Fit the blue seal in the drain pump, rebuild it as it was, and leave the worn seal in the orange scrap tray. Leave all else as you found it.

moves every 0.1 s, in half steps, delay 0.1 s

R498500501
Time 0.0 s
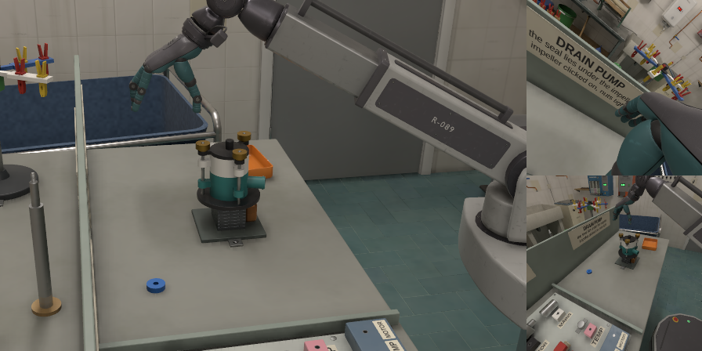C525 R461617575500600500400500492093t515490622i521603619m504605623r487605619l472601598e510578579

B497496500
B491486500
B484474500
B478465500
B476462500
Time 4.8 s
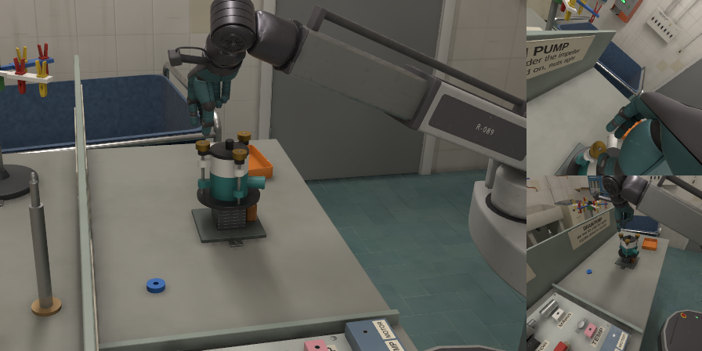C525 R480616550500600500469500595030t515524622i524570623m506570623r491531578l481532570e513575534

R499500503500500500500
hold
hold
R497506504
R498514505
R498520505
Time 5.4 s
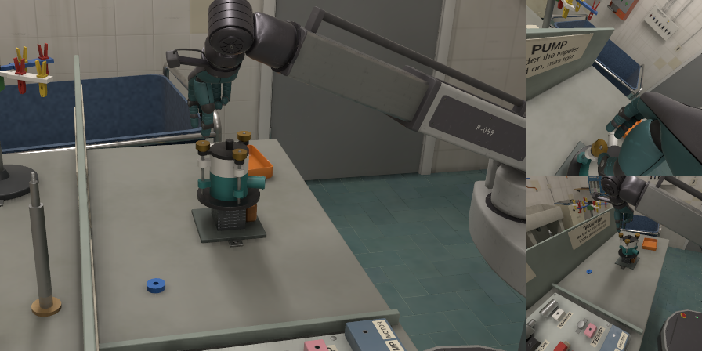C525 R480616550500600500470500595030t515524622i524570623m506570623r491531578l481532570e513576533

R498520505
R497524504
R501530502
R521522497
R537508493
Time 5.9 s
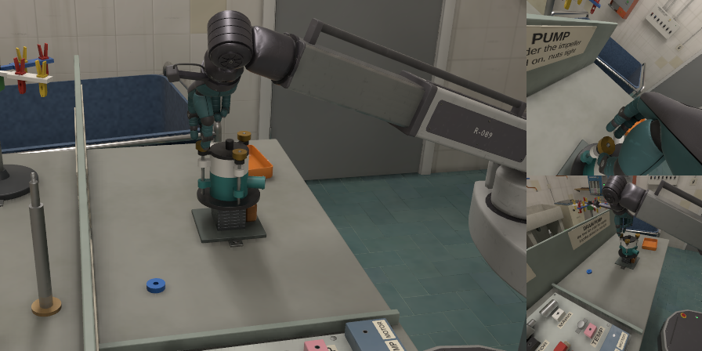C525 R480623550500600500470500595030t515524622i524570623m506570623r491531578l481532570e513581534

R493500483
R432500476
R426502497499500498500i500495499
R461500528m501496499
R527498545i500499500
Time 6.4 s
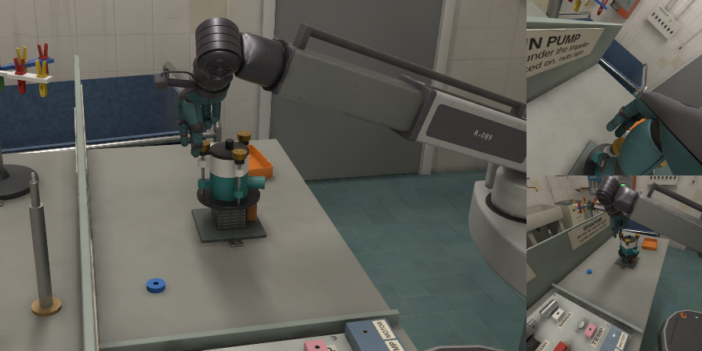C525 R474624547501600500470500595031t515524622i524571623m506571623r491531578l481532570e507582531

R577498537
R571500505
R532500476t495506499
R469500460t498502500
R420500466t499501500
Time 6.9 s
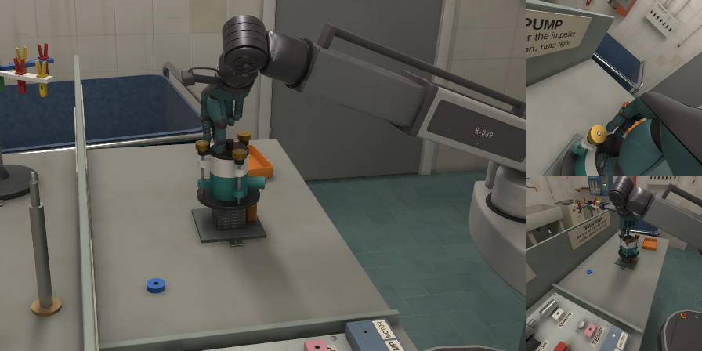C525 R486624551500600500470500595030t516524622i524570623m506570623r491531578l481532570e518582535

R425500496
R463500527
R526500543
R575500537
R572498506
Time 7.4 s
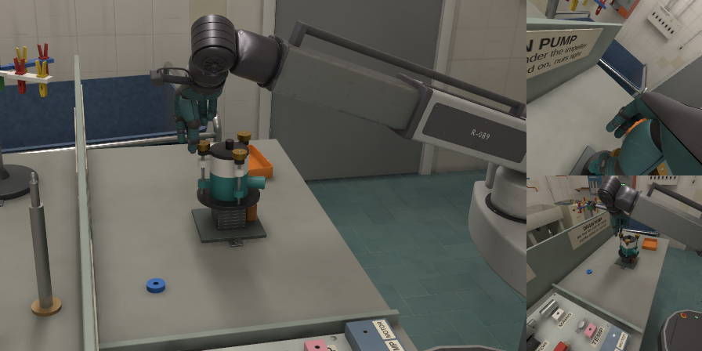C525 R476624552501600500470500595030t515525622i524570623m506570623r491531578l481532570e509582535

R535500476
R469500460
R420500466
R425502496
R463502527
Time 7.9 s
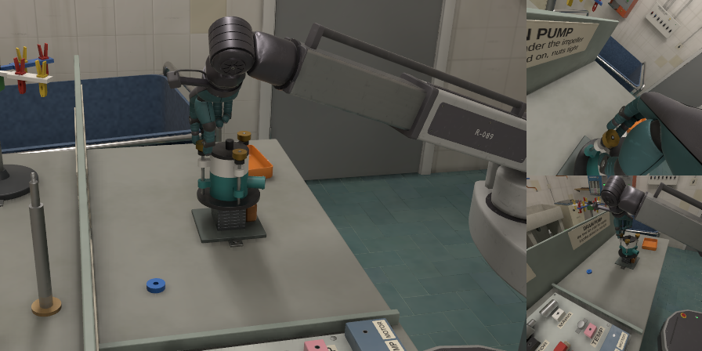C525 R478624547500600500470500595033t515525622i524571623m506574624r491531578l481532570e511582531

R527498545
R576498538
R571500505
R532500476
R469500460
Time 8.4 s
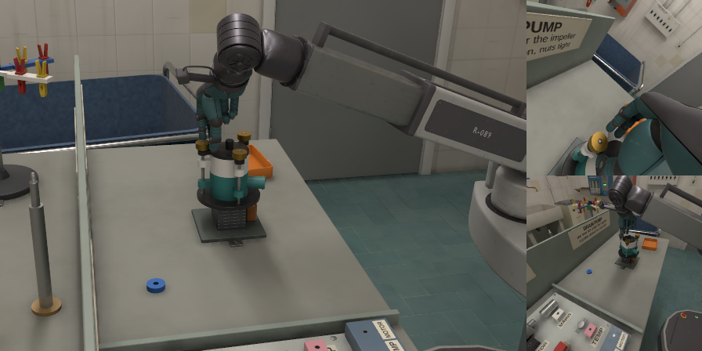C525 R485624553500600500470500595031t515523622i524570623m506570623r491531578l481532570e518582537

R421500468
R425502496
R463502527
R526500543
R575498537
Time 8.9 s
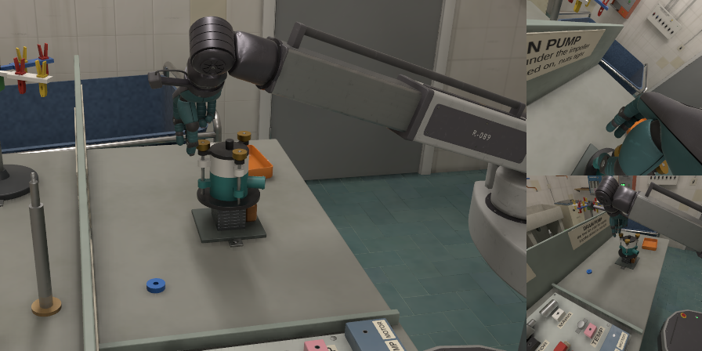C525 R473624549501600500470500595030t515525622i524570623m506570623r491531578l481532570e506582533

R572498506
R535500476
R471500459
R420500466
R425502496
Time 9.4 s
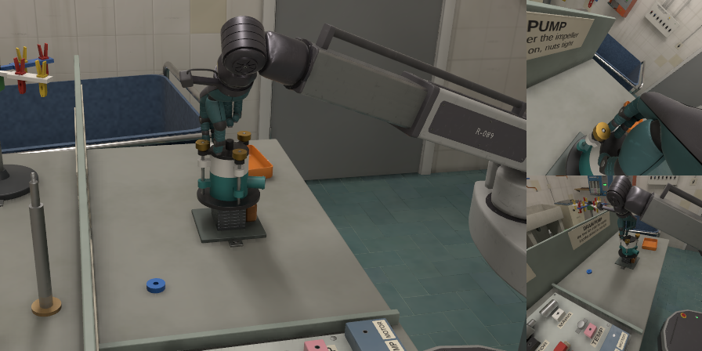C525 R483624549500600500470500595032t515525622i524573623m506570623r491531578l481532570e516582533

R463502527
R525498546
R576498538
R571500505
R534500475t495506499
